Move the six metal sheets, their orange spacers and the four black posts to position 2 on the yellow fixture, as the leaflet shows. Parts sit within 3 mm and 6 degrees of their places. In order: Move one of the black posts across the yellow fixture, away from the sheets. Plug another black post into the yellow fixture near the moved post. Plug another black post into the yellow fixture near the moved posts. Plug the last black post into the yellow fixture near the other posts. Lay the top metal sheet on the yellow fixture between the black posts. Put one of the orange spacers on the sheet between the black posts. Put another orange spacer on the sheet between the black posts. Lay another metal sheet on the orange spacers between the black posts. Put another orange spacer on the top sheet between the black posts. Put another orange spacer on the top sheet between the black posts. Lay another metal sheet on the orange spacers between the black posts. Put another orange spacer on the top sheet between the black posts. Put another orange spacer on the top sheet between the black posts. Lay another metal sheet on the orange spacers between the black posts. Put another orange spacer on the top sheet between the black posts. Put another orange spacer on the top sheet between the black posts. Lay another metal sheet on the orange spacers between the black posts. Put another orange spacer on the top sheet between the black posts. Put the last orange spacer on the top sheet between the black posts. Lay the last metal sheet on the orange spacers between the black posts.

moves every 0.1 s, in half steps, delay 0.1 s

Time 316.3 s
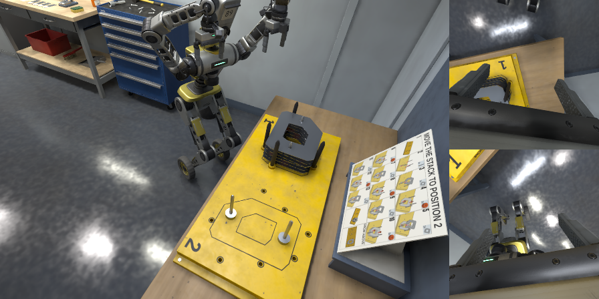C545 R488626507500600500422500437110e426603526 L562626548500600500578500563110e569605611

hold
B501500497
B502500490
B504500481
B506500472
L499500499 B508500462
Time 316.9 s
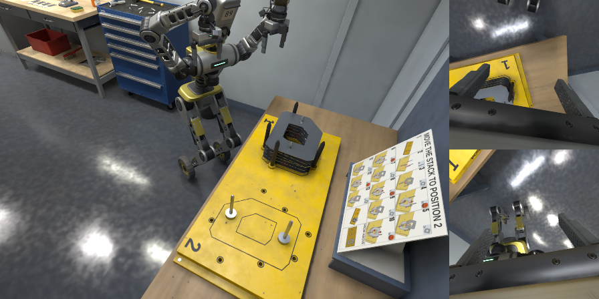C545 R485626506500600500420500441110e424603527 L560626544500600500580500560110e570605608

R499500499 B510499454
L499500499 B511499446
B513499439
R499500501 B514500433
B515499429
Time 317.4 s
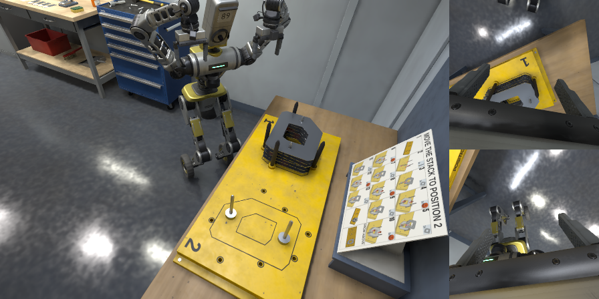C545 R467626502500600500409500458110e413603534 L549626524500600500591500542110e571605586

B516499425
L499500499 B516499422
L499500499 B516499421
B517499421
B517499421
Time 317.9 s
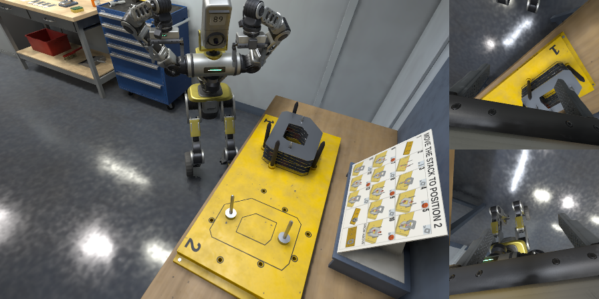C545 R441626503500600500401500486110e400603549 L526626500500600500599500514110e566605553

B516498423
B515498427
B515499431
B514500436
B512500442
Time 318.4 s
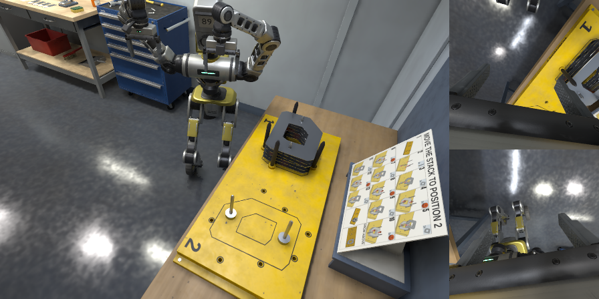C545 R418626511500600500401500514110e390603567 L498626484500600500599500486110e551605523

R500500500 L501500501 B510499450
B509499458
B507500466
R501500499 L501500499 B505500475
B503500485
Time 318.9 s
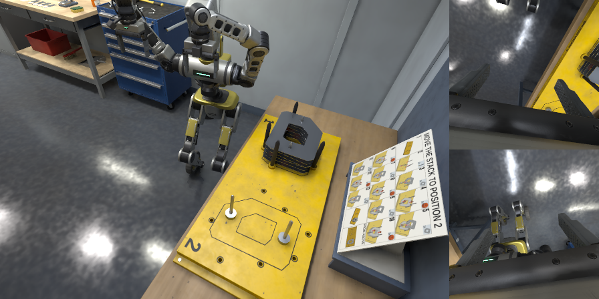C545 R405626518500600500405500531110e388603579 L480626479500600500595500469110e538605507

R501500499 L503500500 B502500494
B503500499
B509500500
B516500500
B522500500
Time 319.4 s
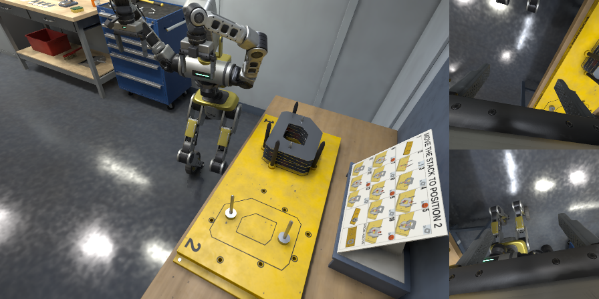C545 R404626517500600500405500533110e387603580 L478626476500600500595500467110e535605504

B528500500
B535500500
B540500501
B545500501
B550500500
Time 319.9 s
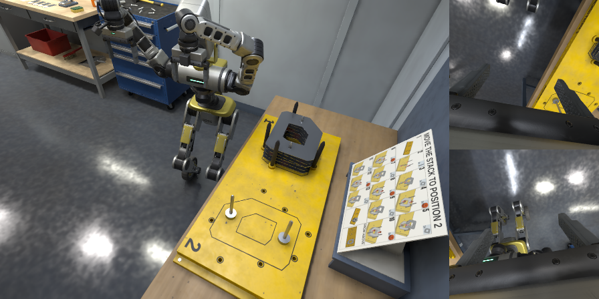C545 R398626499500600500405500532110e382603564 L472626458500600500595500468110e530605488

B554500500
B558500501
B562500501
B565500500
B567500500
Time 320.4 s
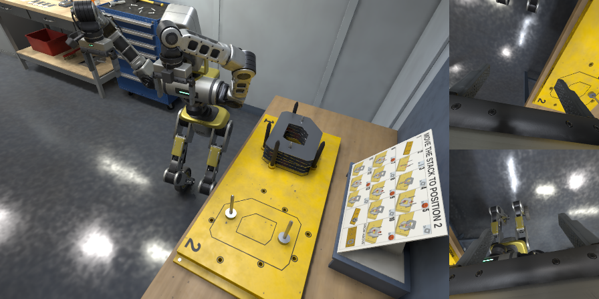C545 R387626469500600500405500532110e372603534 L462626428500600500595500468110e520605459

B569500501
B571500501
B572500501
B572500500
B571500500
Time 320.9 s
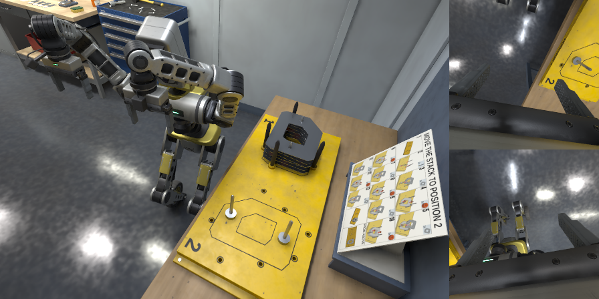C545 R375626431500600500405500532110e359603498 L449626391500600500595500468110e508605422

B570500501
B569500501
B567500501
B564500500
B560500500
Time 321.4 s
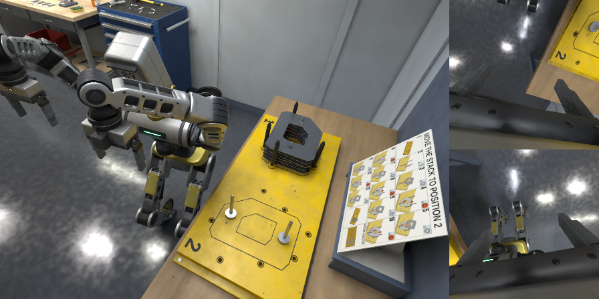C545 R363626395500600500405500532110e347603461 L437626355500600500595500468110e496605386

B556500500
B553500501
B548500501
B543500500
B538500500
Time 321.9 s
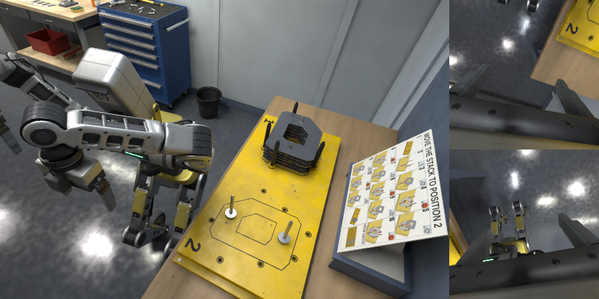C545 R354626367500600500405500532110e337603431 L428626327500600500595500468110e486605357

B532500500
B526500501
B520500500
B513500500
B507500500
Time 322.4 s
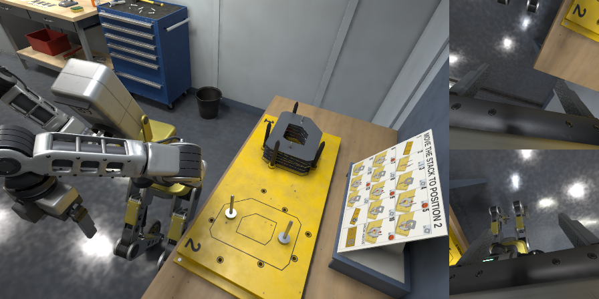C545 R349626353500600500405500532110e332603416 L423626313500600500595500468110e481605341

hold
hold
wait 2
R500500500
hold
hold
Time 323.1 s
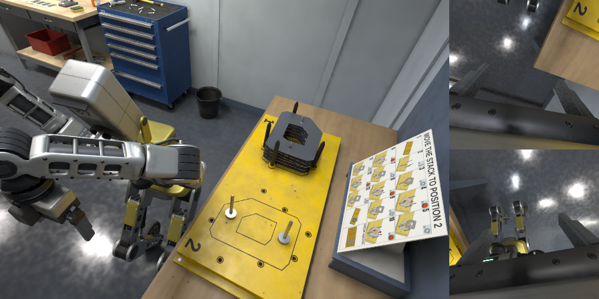C545 R349626352500600500405500532110e332603414 L423626312500600500595500469110e481605340

B500500502
B500500508
B500500517
B500500527
R501500499 B500500536
B500500543
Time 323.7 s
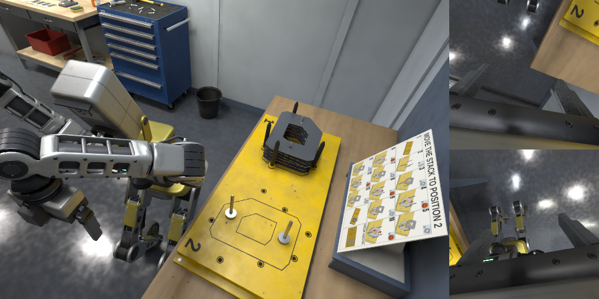C545 R352626348500600500404500527110e332603409 L428626312500600500596500473110e484605342

R501500499 L503500500 B500500551
B500500558
B500500564
B500500568
B500500573
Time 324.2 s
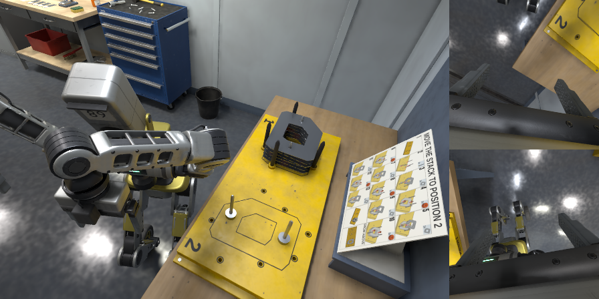C545 R367626333500600500400500507110e335603389 L449626314500600500600500493110e498605355

B500500577
R501500499 B500500579
B500500580
B500500580
B500500579
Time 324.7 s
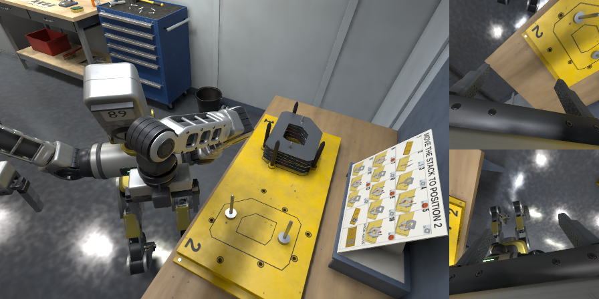C545 R393626318500600500403500477110e346603362 L477626324500600500597500523110e512605377

B500500577
B500500574
B500500570
B500500565
R499500501 B500500559
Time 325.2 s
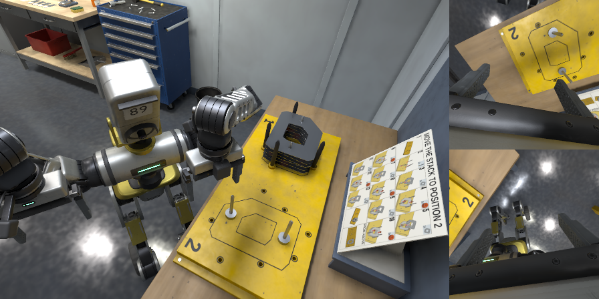C545 R422626312500600500413500450110e364603340 L501626341500600500587500550110e518605402

B500500552
B500500545
B500500538
B500500529
R499500499 L499500499 B500500520
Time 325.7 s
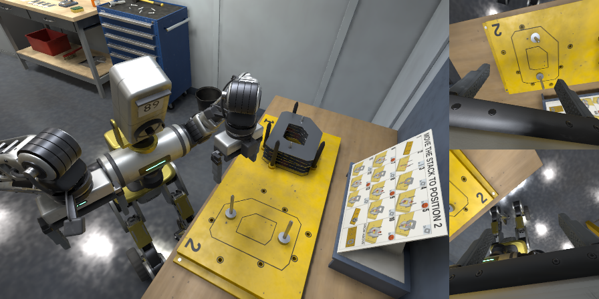C545 R441626312500600500424500434110e379603329 L513626356500600500575500566110e519605420

B500500511
R497500500
hold
hold
hold
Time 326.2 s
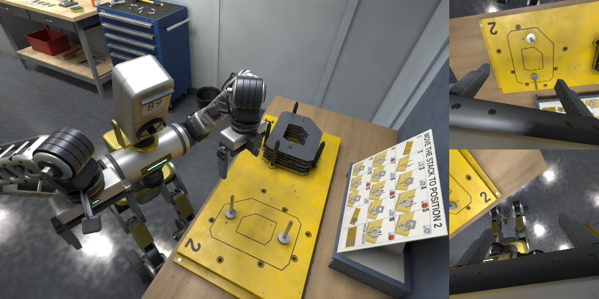C545 R444626313500600500427500432110e382603327 L515626359500600500573500569110e518605423

hold
R500494500e500494500 L500494500e500494500
R500482500e500482500 L500482500e500482500
R500468500e500468500 L500468500e500468500
R500458500e501460501 L500456500e499460499
R500448500e506456503 L500448500e493456496
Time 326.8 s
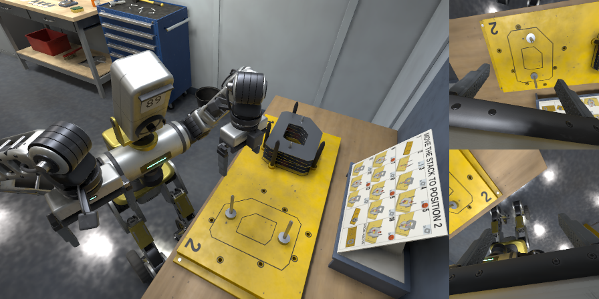C545 R444622313500600500427500432110e382599327 L515622359500600500573500568110e518601423

R500452500e504458501 L500454500e497458497
R500458500e501458501 L500458500e497458500
R500460500e500460500 L500460500e499458501
R500460500e500460500 L500460500e500460500
R500462500e499460499 L500462500e501460501
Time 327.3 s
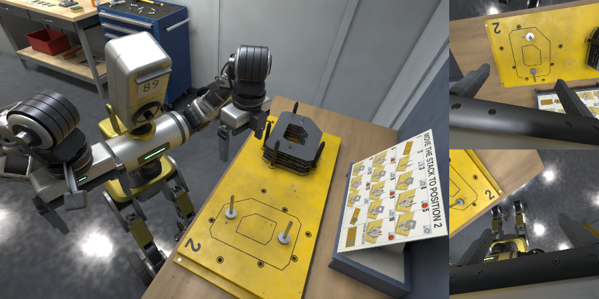C545 R445609313500600500427500431110e383588328 L515609359500600500573500569110e517589422

R500460500e500460500 L500460500e500460500
R500462500e499460499 L500460500e503462500
R500462500e499460499 L500460500e503462500
R500458500e500460500 L500460500e500460500
R500462500e499460499 L500464500e501462501
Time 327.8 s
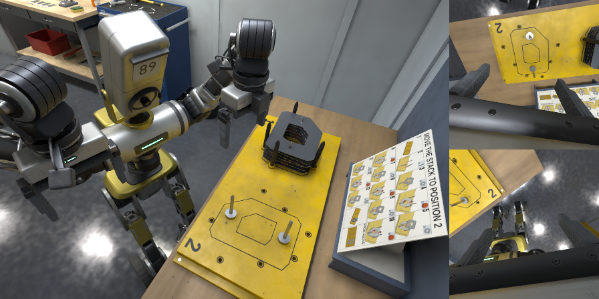C545 R444598313500600500427500432110e382577328 L515598359500600500573500568110e517578422

R500474500e494464497 L500474500e508464506
Re494480497 L500488500e507480504
R500498500 Le501494501
hold
L500498500
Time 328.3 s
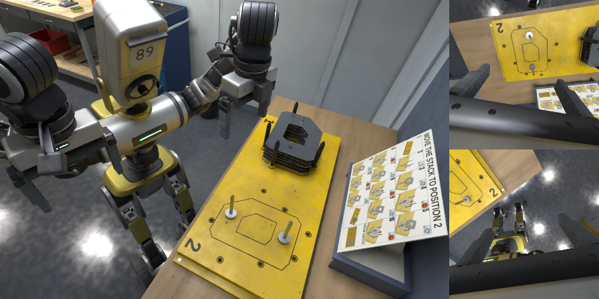C545 R444592313500600500427500432110e381570327 L515592359500600500573500569110e518571423

hold
hold
L506500500500498500500
L523502503497490500500
L549506507496478501500
L578510516492464503500
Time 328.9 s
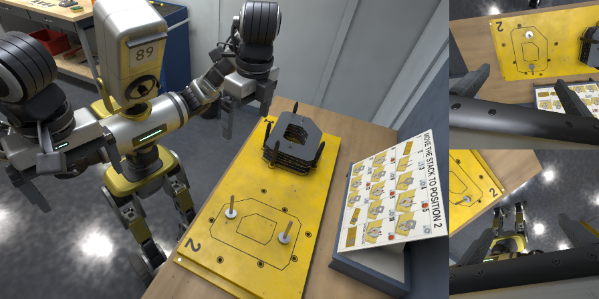C545 R444592313500600500427500432110e382570327 L517592360500600499571500571110e519572424

L603518524490452504500
L626530535490440504500e554536542
L643542550490430504500e559546551
L654556567493424504500e557550559
L658570585496420504500e554556565
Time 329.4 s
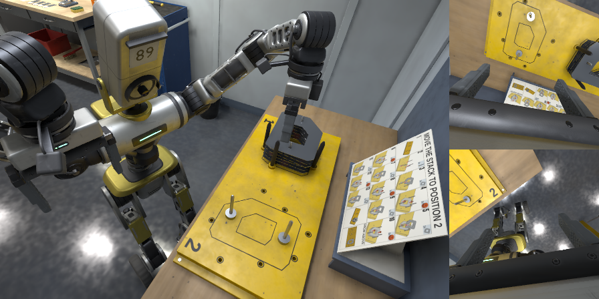C545 R444592313500600500427500432110e382570327 L547599368499600490528510596110e531580434

L654586601497416506500
L643600615501414507500
L627606625504418507500
L606608629507424504500
L583606629510430504500
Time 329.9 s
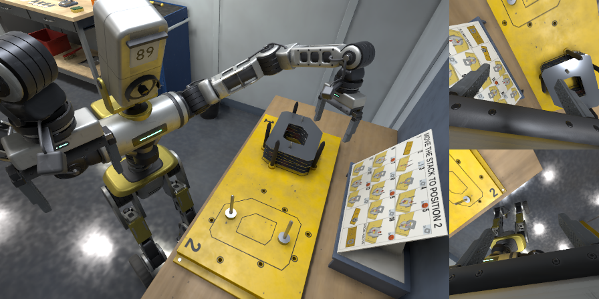C545 R445592313500600500427500432110e381570327 L587624397501599490451510587110e543596453

L562598619510438504500
L545584602508450503500
L530566581508462503500
L516544555507474501500
L507524530504486499500
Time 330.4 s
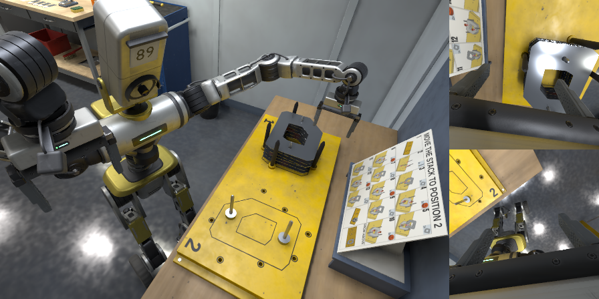C545 R444592313500600500427500432110e381570327 L603649427500600498413501549110e545610467

hold
hold
hold
hold
L500514500500500500460
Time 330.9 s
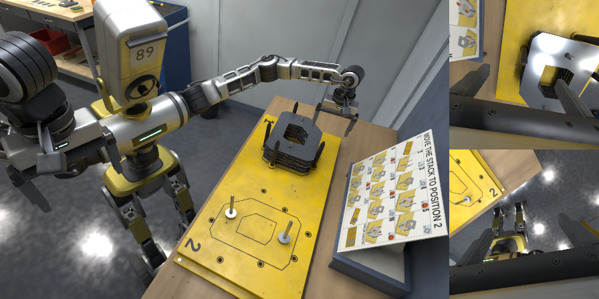C545 R444592313500600500427500432110e382569327 L604652430501600500410500544110e545612469

L500534500500500503460
L501562501500502503460
L501582501500502500468
L500588500e501540516
L500582500e504540510
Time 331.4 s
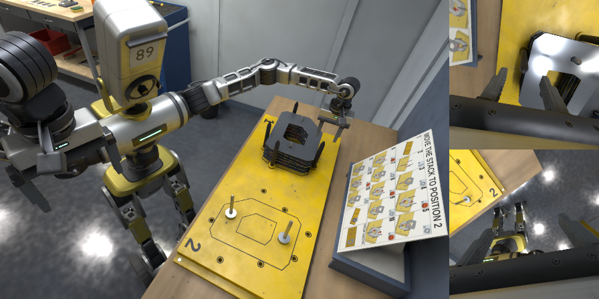C545 R444592313500600500427500432110e382569327 L604664431499600500411499545040e545616471

L500560500e500522506
L500538500
L500516500
hold
hold
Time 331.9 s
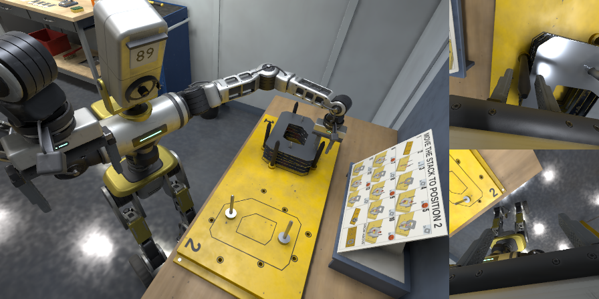C545 R444592313500600500427500432110e382570327 L604679430500600500411500545038e546622472

L500500500500500500462
hold
hold
hold
L500498500
L501488499501500501500
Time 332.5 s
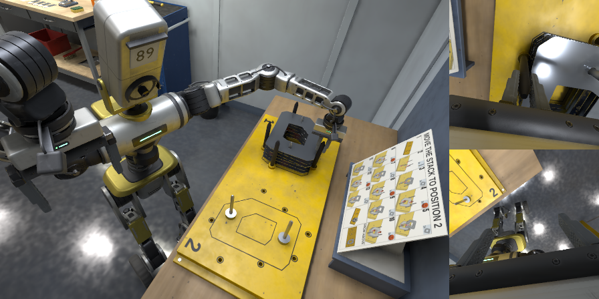C545 R444592313500600500427500432110e382570327 L604679430500600500411500545018e546622472

L503478497501500504500
L506474497503500506500
L507478496503500506500
L504484496
L500486497501500501500
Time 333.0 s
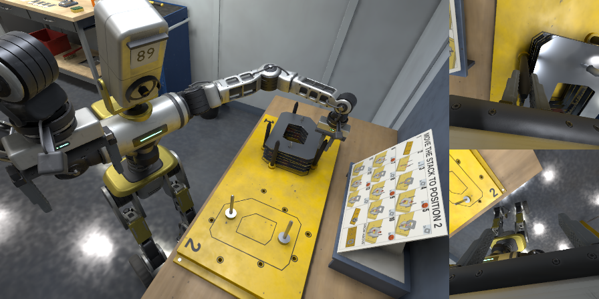C545 R445592313500600500427500432110e382570327 L606676430495600502411495545018e547620468

hold
hold
L510492496506500508500
L520492492508500517500
L523486489511500517500
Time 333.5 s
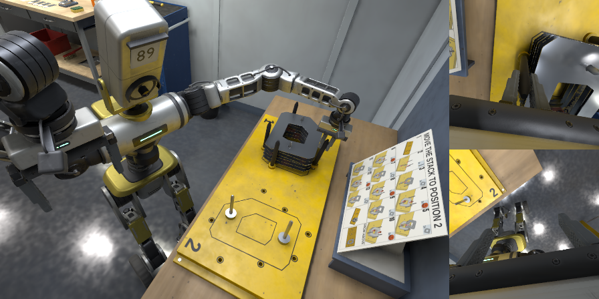C545 R445592313500600500427500432110e382570327 L607675430492600503411491544018e548619464

L517482489510500513500
L510476493
L503480497
L496490487499500496500
L483494466496500490500
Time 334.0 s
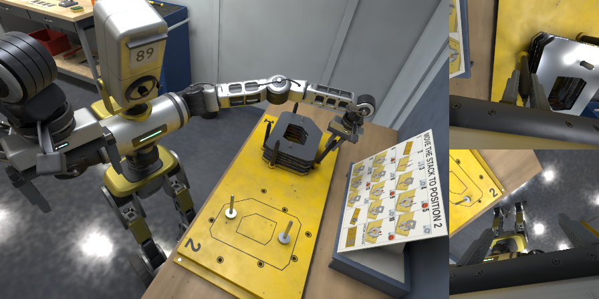C545 R445592313500600500427500432110e382570327 L610671427482598509412480544018e552619446

L469492441493500484500
L458488421490500482500
L444490412490500484500
L434492414492500489500
L425496419496500493500e496484504
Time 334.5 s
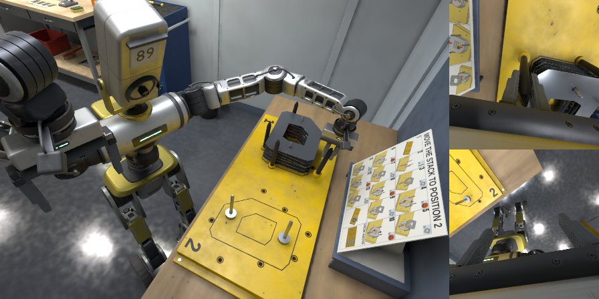C545 R445592313500600500427500432110e382570327 L601670410496600502411496545018e550616457

L419502425
L417504428
L417504428
L418502429
L421502432e500484463
